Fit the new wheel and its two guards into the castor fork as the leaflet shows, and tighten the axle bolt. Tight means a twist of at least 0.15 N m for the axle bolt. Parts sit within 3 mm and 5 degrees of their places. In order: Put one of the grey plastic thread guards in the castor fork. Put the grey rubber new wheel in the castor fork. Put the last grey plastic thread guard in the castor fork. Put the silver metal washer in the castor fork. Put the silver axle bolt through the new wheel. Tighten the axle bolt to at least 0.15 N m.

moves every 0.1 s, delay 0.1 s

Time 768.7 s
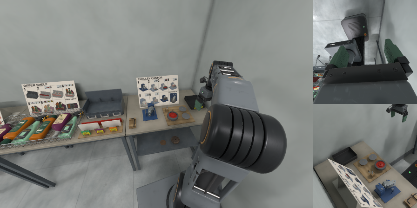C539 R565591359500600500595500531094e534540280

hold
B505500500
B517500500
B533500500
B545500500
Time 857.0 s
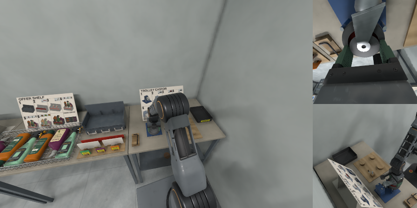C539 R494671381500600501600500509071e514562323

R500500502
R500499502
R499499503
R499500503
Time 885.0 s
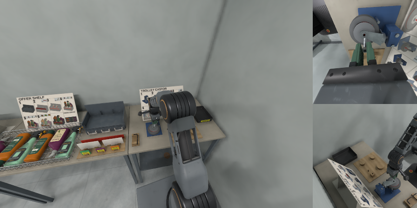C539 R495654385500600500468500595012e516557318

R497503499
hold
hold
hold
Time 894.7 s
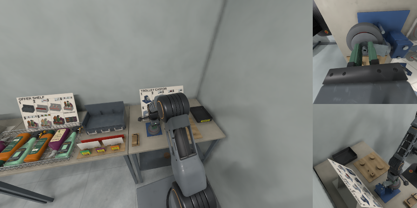C539 R494667384500600500467500595019e514562323

hold
R500500500500500500496
hold
hold
hold
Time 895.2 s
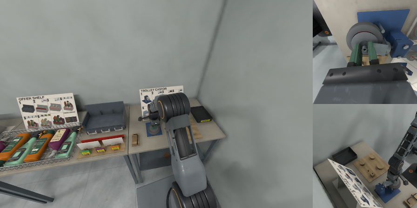C539 R494667384500600500468500595015e514561323

R500500500500500500496
hold
R500500500500500500497
hold
hold
R500500500500500500497
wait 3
R500500500500503500500
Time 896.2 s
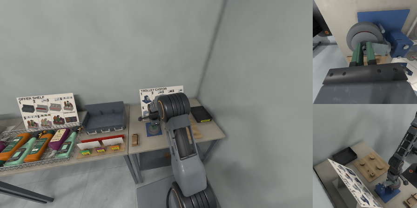C539 R494667384500600500468500595012e514561323

R500500500500509500500
R500500500500514500500
R499500500500516500500
R499500500500516500500
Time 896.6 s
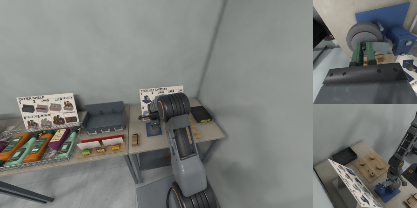C539 R494667384500600500482500598012e514561323

R500500500500515500500
R500500500500515500500
R500500500500516500500
R500500500500515500500
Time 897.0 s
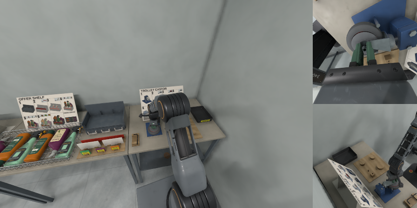C539 R494667384500600500503500600012e514561323

R500500500500515500500
R500500500500515500500
R500500501500516500500
R499500501500516500500
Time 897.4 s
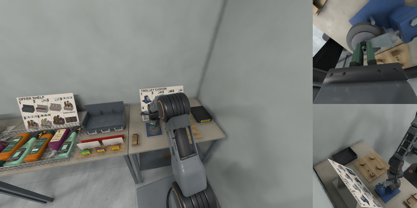C539 R494667384500600500528500596012e514561323

R499500501500515500500
R500500500500515500500
R500500500500516500500
R500500500500516500500
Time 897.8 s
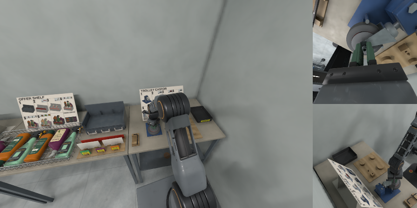C539 R494667384500600500550500587012e514561323

R500500500500515500500
R500500500500511500500
hold
R500500500500502500500
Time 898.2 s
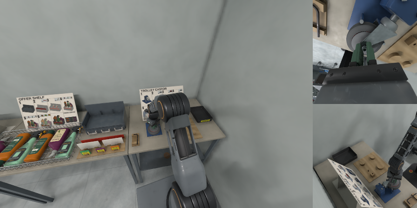C539 R494667384500600500565500576012e514561323

hold
hold
R500500500500508500500
R500500500500524500500
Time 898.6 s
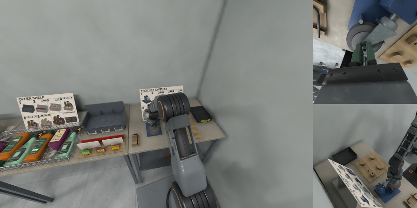C539 R494667384500600500567500574012e514561323

R500500500500536500500
R499500500500539500500
R499500500500540500500
R499500500500540500500
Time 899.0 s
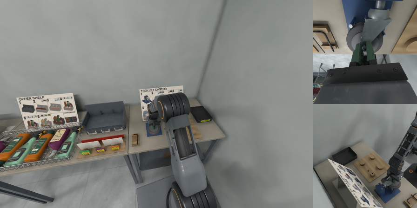C539 R494667384500600500595500531012e514561323

R500500500500539500500
R500500500500540500500
R500500500500540500500
R500500500500540500500
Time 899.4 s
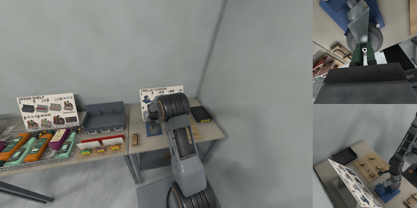C539 R494667384500600500596500472012e514561323

R500500500500540500500
R500500500500540500500
R500500500500540500500
R500500500500539500500
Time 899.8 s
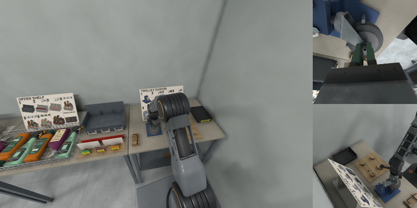C539 R493667384500600500563500423012e514561323

R500500500500540500500
R500500500500540500500
R500500500500540500500
R500500500500540500500
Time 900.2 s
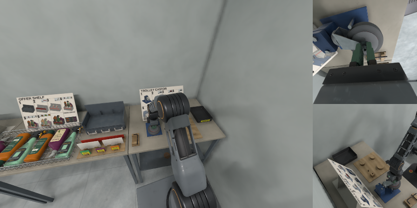C539 R493667384500600500516500401012e514562323

R500500500500540500500
R500500500500540500500
R501500500500540500500
R501500500500531500500
